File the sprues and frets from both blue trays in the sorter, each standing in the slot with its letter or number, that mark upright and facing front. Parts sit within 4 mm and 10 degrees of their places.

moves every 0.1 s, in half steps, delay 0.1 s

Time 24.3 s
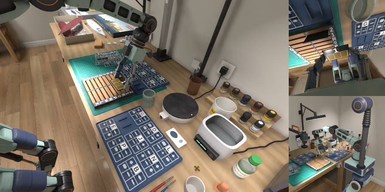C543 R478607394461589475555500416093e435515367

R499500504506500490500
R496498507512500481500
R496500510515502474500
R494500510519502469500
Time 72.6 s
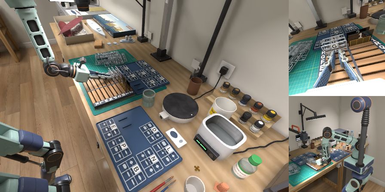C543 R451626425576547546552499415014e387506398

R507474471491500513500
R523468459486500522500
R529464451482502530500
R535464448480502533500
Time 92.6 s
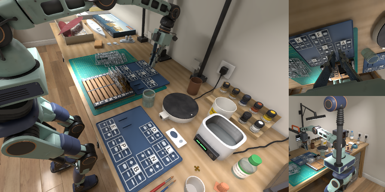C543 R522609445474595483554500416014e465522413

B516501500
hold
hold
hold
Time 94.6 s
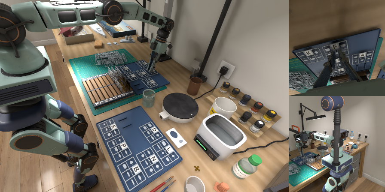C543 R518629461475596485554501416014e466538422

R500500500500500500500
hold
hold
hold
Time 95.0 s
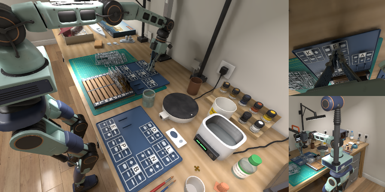C543 R518629461475596484554501416003e466538422

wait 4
R498500499
hold
hold
hold
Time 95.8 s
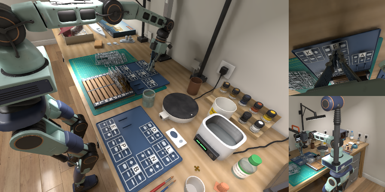C543 R517629461475596484554501416003e466538422

R500480500
R500458500
R500428500
R498412499
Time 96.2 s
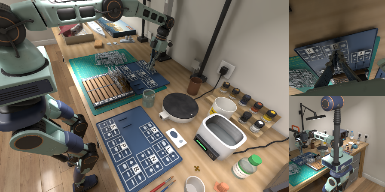C543 R518623461475596485554501416003e466530422

R498418499
R498448499
R500476500
hold
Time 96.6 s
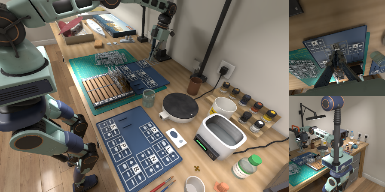C543 R518608461475596485554501416003e465522421

hold
hold
B499500500
B492497500
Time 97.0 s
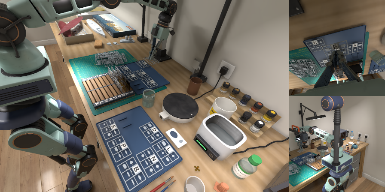C543 R517607460475596484554501416003e465523421

B481491500
B468485500
B458481500
B449478500
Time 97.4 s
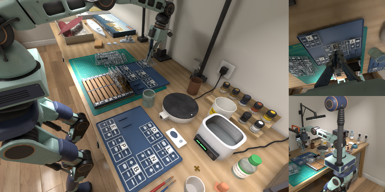C543 R510608449475595484554501416003e457523410

B446476500
B446476500
B451478500
B457481500
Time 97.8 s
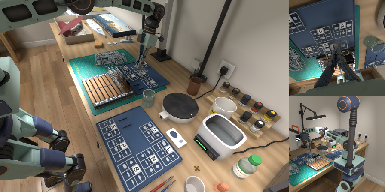C543 R495607428475596485554501416003e442523389

R499500502 B466485500
B479490500
B492496500
hold
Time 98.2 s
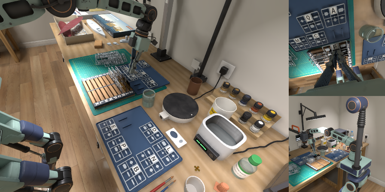C543 R488607419475596485554501416003e436522380

hold
hold
hold
hold
R496500502504500495500
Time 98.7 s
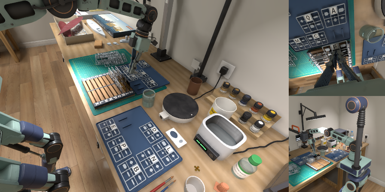C543 R489607419475596484554501416003e436522380

R489498501506500490500
R477494502510500482500
R469494502515500476500
R463494503519500472500
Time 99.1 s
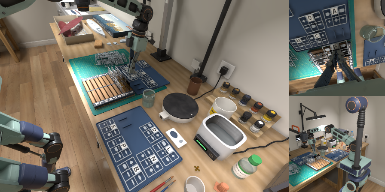C543 R485607420484598490555500416003e429501378

R459494502519500469500
R456496502519500469500
R456496502519502469500
R457498500520502470500
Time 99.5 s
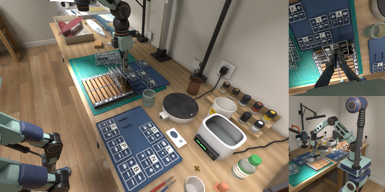C543 R476606421508600505554500416003e415480373

R457498500520500470500
R458498503519500469500
R459498504519500469500
R458500506519500469500
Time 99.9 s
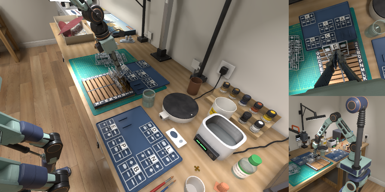C543 R468605421529594518554500416003e404472372

R458500506519500469500
R459498507520502467500
R459498504520502467500
R464500506520500467500
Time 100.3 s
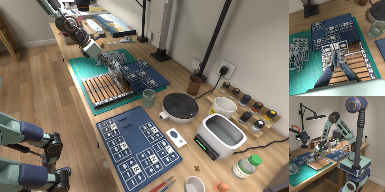C543 R458605422552579533553500415003e383472384

R465506504520500467500
R468512504520502467500
R472520505520502467500
R475528505520500467500
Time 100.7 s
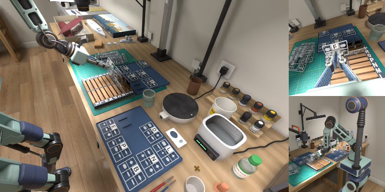C543 R451607422569558543553500415003e373485400

R480534504520500467500
R486538504518500473500
R489540504513500479500
R496538502508500488500
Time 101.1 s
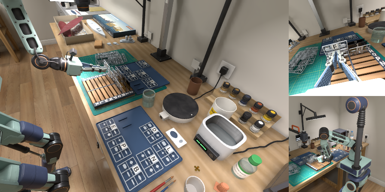C543 R447613423579537548552499415003e368505412

R500534503504498495500
R503524503
R502510501500500500500
hold
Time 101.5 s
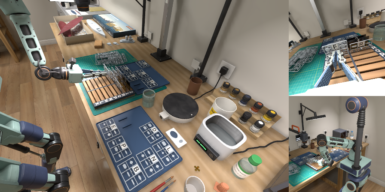C543 R447620424581531550553500415003e368518416

hold
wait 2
R502500501
hold
R502500501
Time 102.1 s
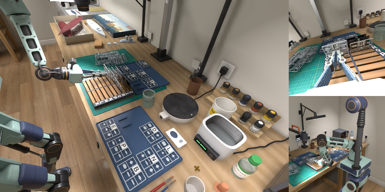C543 R447620424581531550553499415003e368518416

hold
hold
R500508497491500498500
R497516495487500497500
R498516496490500496500
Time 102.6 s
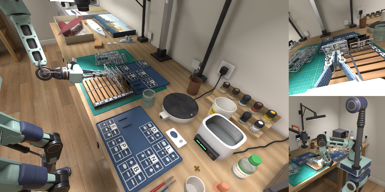C543 R447621423581532549553495415003e367518416

R498514499
R497512503
R496510505
R499510502505500504500
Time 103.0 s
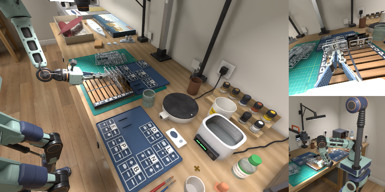C543 R447624423582532548553493415003e366521417

R503512497509500505500
R503514497507500504500
R503514497505500504500
R501508498503500503500
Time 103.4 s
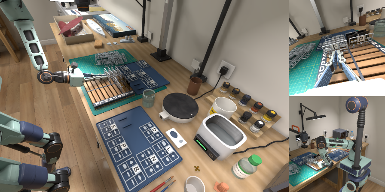C543 R447627423581532549553498415003e368523417

hold
R500502500
hold
R500502500500500500510
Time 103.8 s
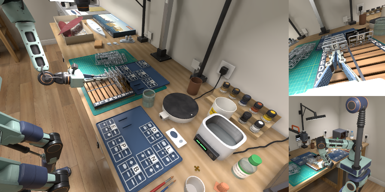C543 R447627423581532550553499415003e369525417

R500502500500500500508
hold
hold
R498498499
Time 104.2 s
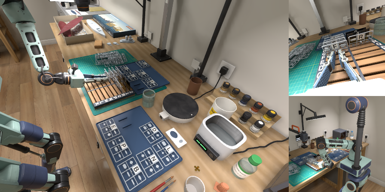C543 R447628423581532550553499415014e369525417

R490492494499500502500
R484486488497500503500
R486484485495502509500
R498484487491504513500
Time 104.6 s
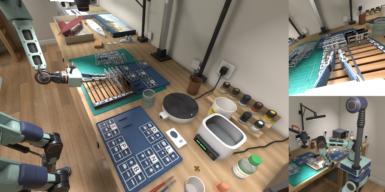C543 R444626421580535549553499415014e368522417

R507482485483508520500
R512480484478510526500
R513478482477508530500
R514476481478506531500
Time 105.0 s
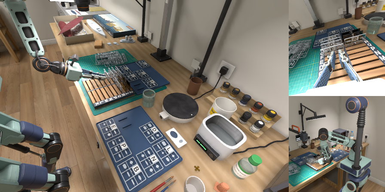C543 R446622418575553539548496412014e371504411

R514474481480506533500
R514476481480506533500
R517476480480504533500
R517478480480502533500
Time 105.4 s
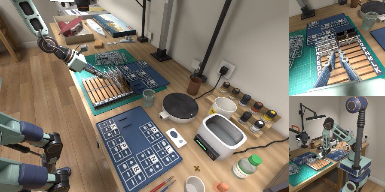C543 R449616414561575526546494411014e378482396

R521478481480502536500
R522480484480502536500
R526482485478502534500
R526486488480500533500
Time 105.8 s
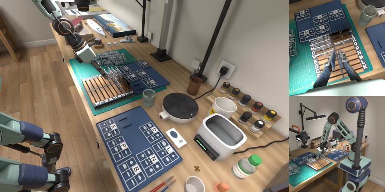C543 R454611410537592511546492412014e387471382

R529488491481500534500
R535488490481500534500
R535490493483500535500
R535492496483500535500
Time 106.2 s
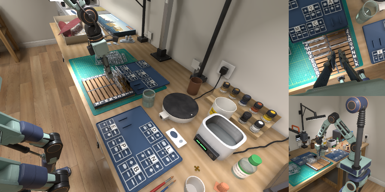C543 R461608408516599500548492413014e396473380

R538492496483498535500
R538492496484498534500
R539492494486498535500
R539492494486498535500
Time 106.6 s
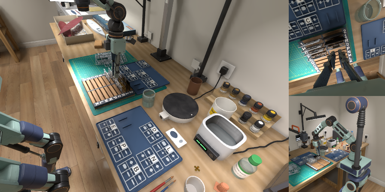C543 R470606407486598486551495414014e416489382

R537494497487498534500
R531496498487498531500
R521498497490498523500
R511500499494500516500
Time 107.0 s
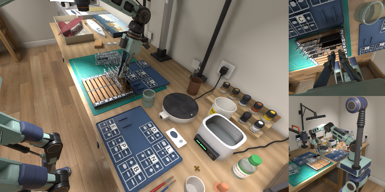C543 R477605406464590477553499415014e430510382

R503498500
hold
hold
hold
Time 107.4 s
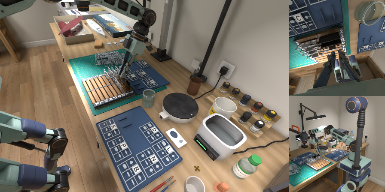C543 R478604406461589476553500415014e432514382

B502500500
B509501500
B522503500
B536505500
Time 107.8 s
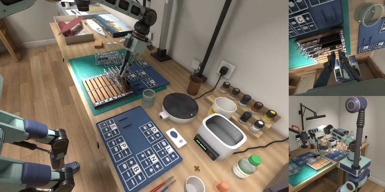C543 R481604409462589476553500415014e435514384

B548507501
B555507501
B557507501
B553507500
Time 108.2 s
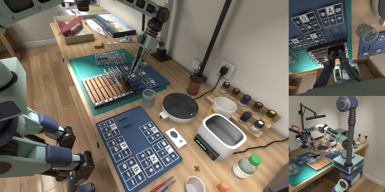C543 R496604422462589476553500415014e448513395

B547506500
B537505501
B522503501
R498498499 B507501500
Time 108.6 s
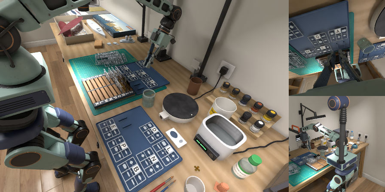C543 R511605434461589476553500415014e465514408

hold
hold
hold
hold
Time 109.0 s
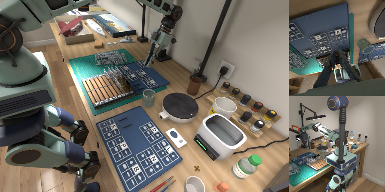C543 R512604434462589476553500415014e466514409

R495510509
R489524519
R480544535
R474558549
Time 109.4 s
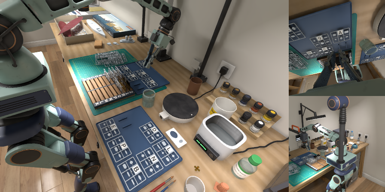C543 R509609438461589476553500415014e466517412

R470568556
R468568555502500501500
R476556543
R485542527
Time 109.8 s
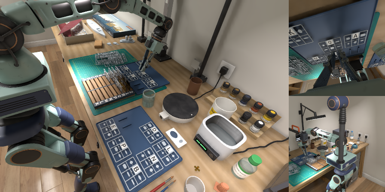C543 R503622448461589476553500415014e465527416

R494530513
R498524506
R500512500
hold
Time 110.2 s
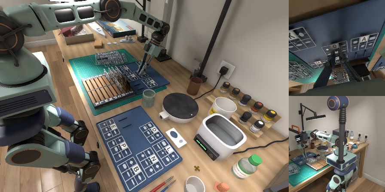C543 R502629451461589476553501415014e465535417

R500500500
R502500501500500500486
hold
hold
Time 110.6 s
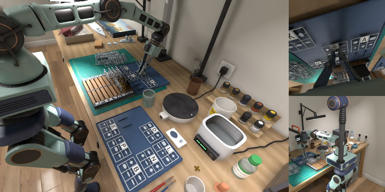C543 R502629451461589476553501415009e465535417

hold
hold
hold
hold
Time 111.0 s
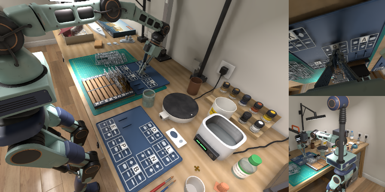C543 R502629451461589476553501415002e465535417

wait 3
R498500499
hold
R498500499
hold
